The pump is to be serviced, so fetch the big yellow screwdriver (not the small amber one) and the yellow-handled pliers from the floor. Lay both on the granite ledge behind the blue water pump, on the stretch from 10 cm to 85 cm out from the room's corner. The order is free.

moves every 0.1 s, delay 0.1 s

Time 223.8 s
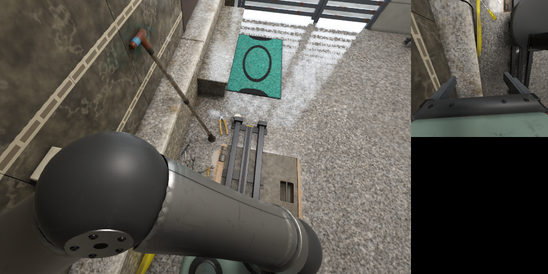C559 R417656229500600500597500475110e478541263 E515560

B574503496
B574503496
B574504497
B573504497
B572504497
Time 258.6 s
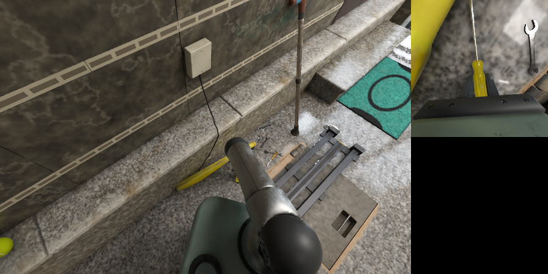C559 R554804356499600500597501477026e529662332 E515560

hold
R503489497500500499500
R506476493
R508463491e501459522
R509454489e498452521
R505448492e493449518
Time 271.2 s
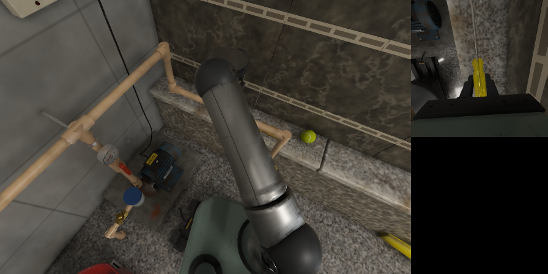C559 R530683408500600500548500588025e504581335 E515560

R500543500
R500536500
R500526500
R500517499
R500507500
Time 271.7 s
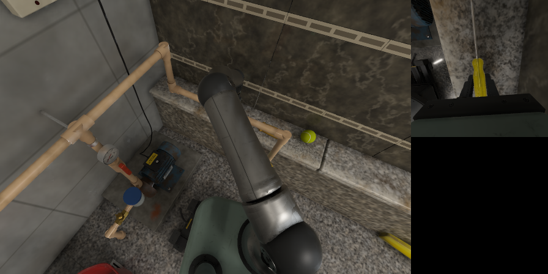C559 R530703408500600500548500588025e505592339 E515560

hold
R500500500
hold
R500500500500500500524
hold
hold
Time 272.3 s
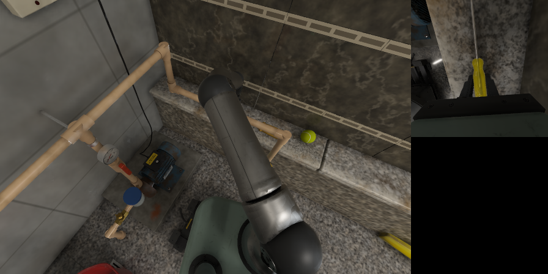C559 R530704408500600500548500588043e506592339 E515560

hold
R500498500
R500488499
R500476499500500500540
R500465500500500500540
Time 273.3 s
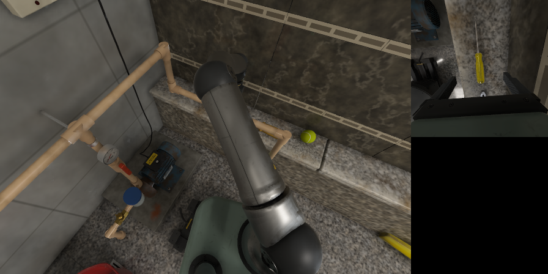C559 R530676408500600501548500588109e504573332 E515560

R500453500
R499454500
R500459500
R501467500
R500482500
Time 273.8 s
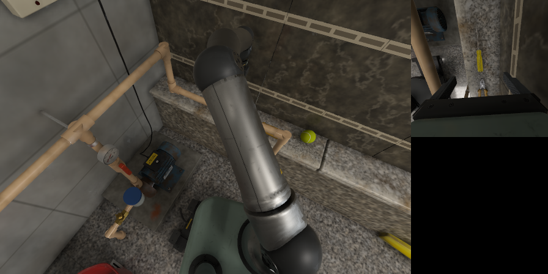C559 R530652408500600500548500588109e505562326 E515560

hold
R500500500
hold
hold
hold
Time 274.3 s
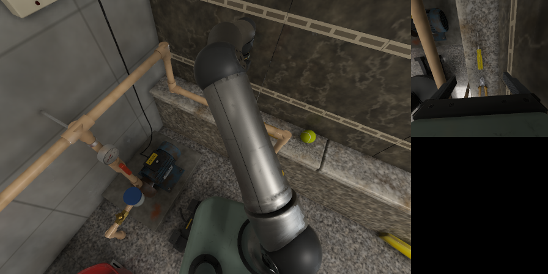C559 R530649408500600500548500588109e505562326 E515560

hold
hold
hold
hold
hold
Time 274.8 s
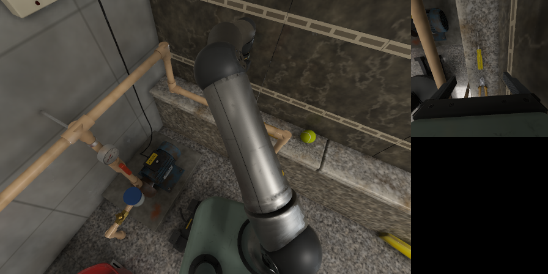C559 R530649408500600500548500588109e505562326 E515560

done
